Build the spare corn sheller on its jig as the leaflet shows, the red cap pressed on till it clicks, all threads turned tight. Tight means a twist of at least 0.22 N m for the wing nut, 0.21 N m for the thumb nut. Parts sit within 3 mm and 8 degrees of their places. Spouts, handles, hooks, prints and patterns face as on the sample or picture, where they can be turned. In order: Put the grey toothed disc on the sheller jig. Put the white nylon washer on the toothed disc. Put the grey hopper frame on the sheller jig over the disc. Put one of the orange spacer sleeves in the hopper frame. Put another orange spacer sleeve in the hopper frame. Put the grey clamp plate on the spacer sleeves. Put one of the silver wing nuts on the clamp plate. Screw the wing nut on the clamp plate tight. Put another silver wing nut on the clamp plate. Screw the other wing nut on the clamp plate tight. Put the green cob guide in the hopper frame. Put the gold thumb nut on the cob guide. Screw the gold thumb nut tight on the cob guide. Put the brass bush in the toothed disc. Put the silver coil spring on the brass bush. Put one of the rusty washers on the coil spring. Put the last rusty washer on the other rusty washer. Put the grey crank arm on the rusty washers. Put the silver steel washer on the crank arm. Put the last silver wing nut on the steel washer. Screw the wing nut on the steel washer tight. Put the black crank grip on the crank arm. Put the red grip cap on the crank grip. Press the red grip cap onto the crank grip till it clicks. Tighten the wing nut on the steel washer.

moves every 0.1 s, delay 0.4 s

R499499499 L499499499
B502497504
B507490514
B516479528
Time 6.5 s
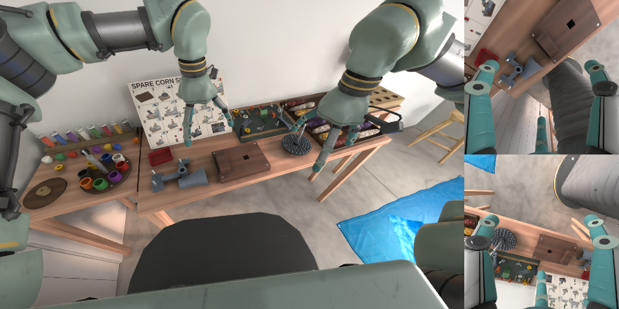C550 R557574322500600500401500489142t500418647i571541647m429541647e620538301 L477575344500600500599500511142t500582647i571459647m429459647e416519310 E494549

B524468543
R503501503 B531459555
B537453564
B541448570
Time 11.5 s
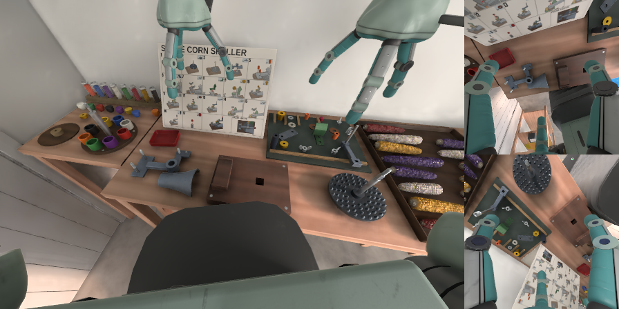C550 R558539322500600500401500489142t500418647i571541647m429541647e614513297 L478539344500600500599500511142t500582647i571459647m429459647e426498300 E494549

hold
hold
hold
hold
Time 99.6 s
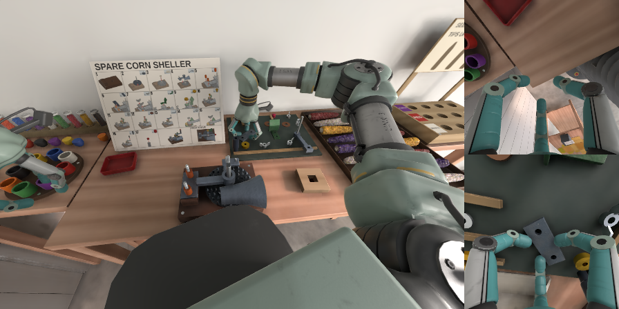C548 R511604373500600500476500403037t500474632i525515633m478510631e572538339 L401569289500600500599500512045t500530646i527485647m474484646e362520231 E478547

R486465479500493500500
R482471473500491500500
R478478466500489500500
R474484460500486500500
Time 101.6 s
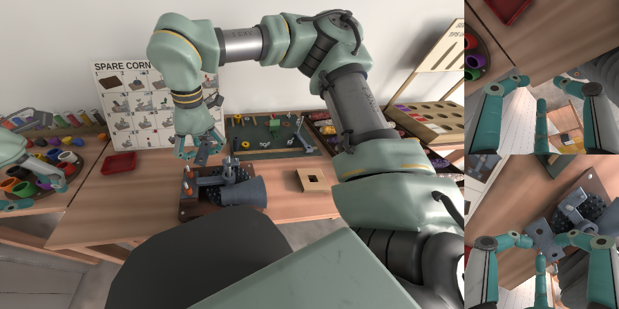C548 R474576320500600500540500409035t500476631i526515634m481509631e542518338 L401569289500600500599500512045t500530646i527485647m474484646e362520231 E478547

R493507487
R498506495
hold
hold
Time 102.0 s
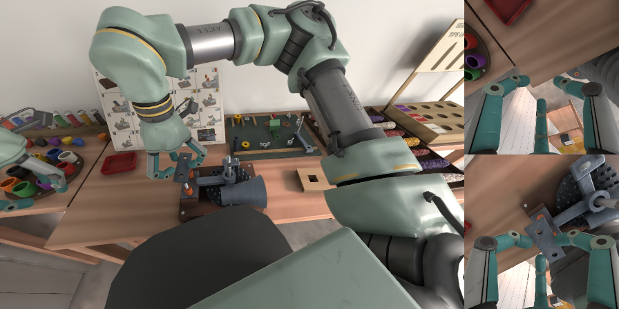C548 R464573305500600500556500417035t500476631i526515634m481509631e528515335 L401569289500600500599500512045t500530646i527485647m474484646e362520231 E478547

Ri490492494m504502499
hold
hold
Ri489494494m503500498
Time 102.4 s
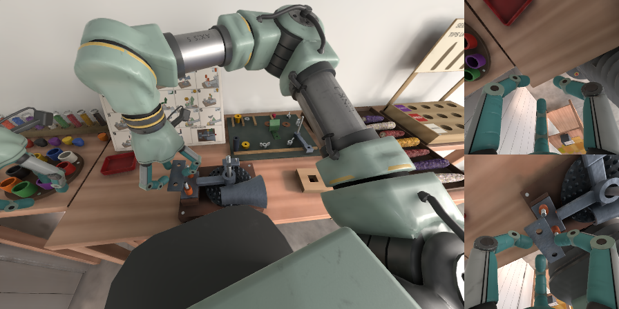C548 R462576302500600500559500419035t500476631i526515634m481509631e525517334 L401569289500600500599500512045t500530646i527485647m474484646e362520231 E478547

hold
hold
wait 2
R502499500
hold
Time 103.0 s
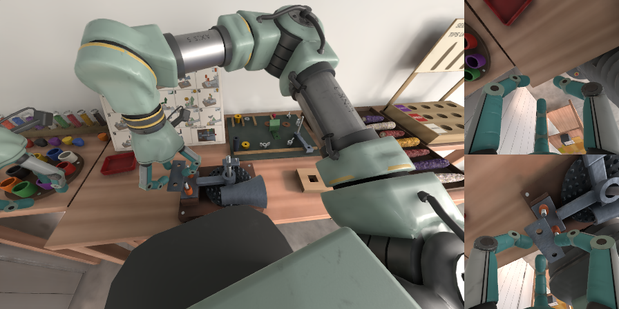C548 R462576302500600500559500419035t500476631i526515634m481509630e525517334 L401569289500600500599500512045t500530646i527485647m474484646e362520231 E478547

hold
R502499500
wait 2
R506501504497498495500
R510503508495497490500
R512506511494497488500
R510507509495497490500
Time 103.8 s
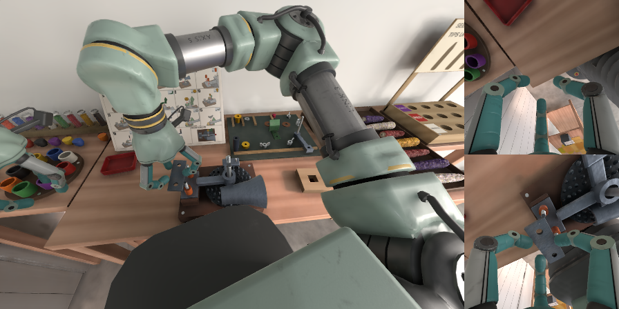C548 R462576302500600500559500419035t500476631i526516634m481509630e525517335 L401569289500600500599500512045t500530646i527485647m474484646e362520231 E478547

R506509505
R504509501499499497500
R502507499i490492495m504502499
hold
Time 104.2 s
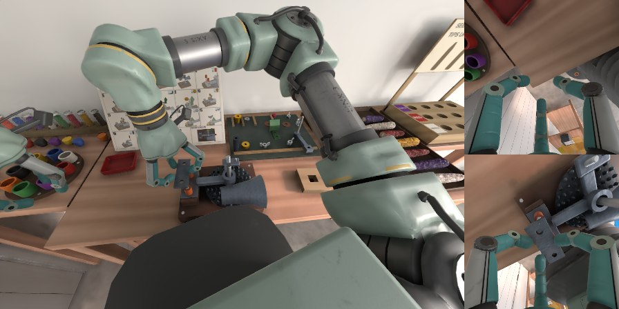C548 R465577305508600495560491421035t500476631i526516634m481509630e524517335 L401569289500600500599500512045t500530646i527485647m474484646e362520231 E478547

hold
hold
hold
R501503500
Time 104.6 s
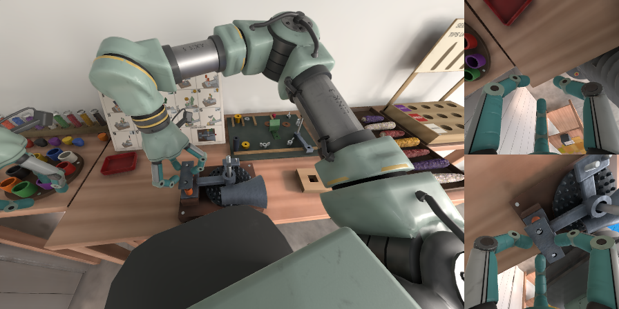C548 R466580306514599493561486422035t500476631i526515634m481509630e524519335 L401569289500600500599500512045t500530646i527485647m474484646e362520231 E478547

R501508500
R501511500
R502511499
R502507499
hold
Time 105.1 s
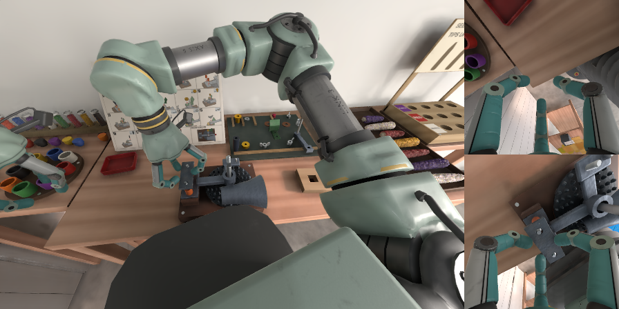C548 R466581306514599493561486422035t500476631i526515634m481509630e524519335 L401569289500600500599500512045t500530646i527485647m474484646e362520231 E478547

hold
Rt500502499i492494495m502501499
Rt500501500i497498499m501500500
Rt500499500i501500501m499500500
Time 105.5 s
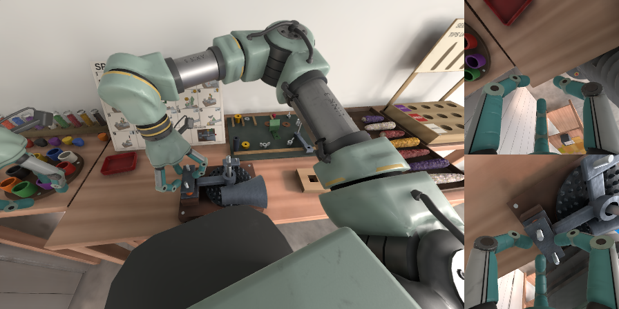C548 R466585306514599493561486422035t500476631i526515634m481509630e523521336 L401569289500600500599500512045t500530646i527485647m474484646e362520231 E478547

Rt500498500i502501503m498501500
Rt500496500i503502505m497502500
Rt500495500i504502507m496503500
Rt500492505i507504510m490507507
Rt500492507i506503505m490507508
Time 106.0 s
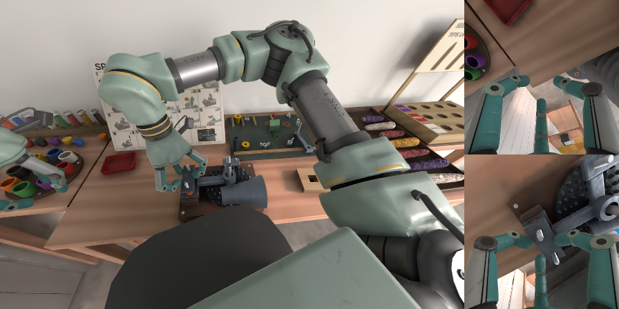C548 R466585306514599493561486422035t500476631i526515634m481509630e523521336 L401569289500600500599500512045t500530646i527485647m474484646e362520231 E478547

R501499499i502501499m493506506
Rt500497502i498499494
Rt500497502
Rt500499500i499499497
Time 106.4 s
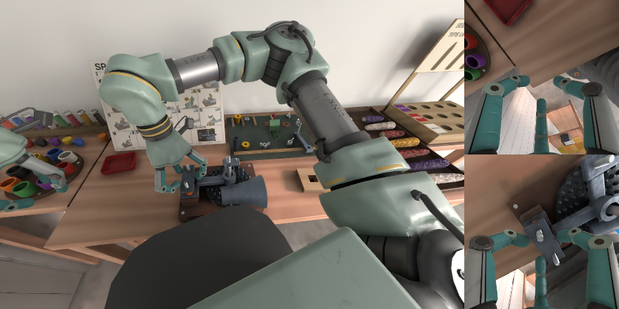C548 R466585306514599493561486422048t500470633i532519643m475512632e523522336 L401569289500600500599500512045t500530646i527485647m474484646e362520231 E478547

R501498499
R501493499
R501488499
R501485500
